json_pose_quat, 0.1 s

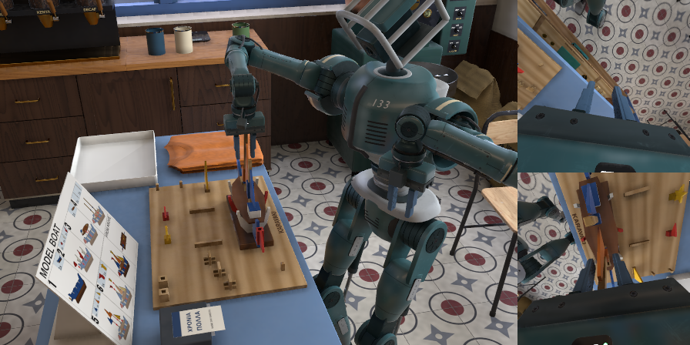R 379 -203 1099, 0 1 -100, 93 -36 0, 32. L 270 299 1153, -1 0 -100, -26 96 0, 32. Base. Camera 1048 955 1809, -45 -74 -50, -85 53 -1
{"right": {"position": [0.379, -0.203, 1.099], "rotation": [0.004, -0.823, -0.568, -0.006], "gripper": 0.032}, "left": {"position": [0.270, 0.299, 1.153], "rotation": [0.004, 0.134, -0.991, -0.001], "gripper": 0.032}, "base": [0.000, 0.000, 0.000]}

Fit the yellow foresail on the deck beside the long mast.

{"right": {"position": [0.378, -0.202, 1.131]}}
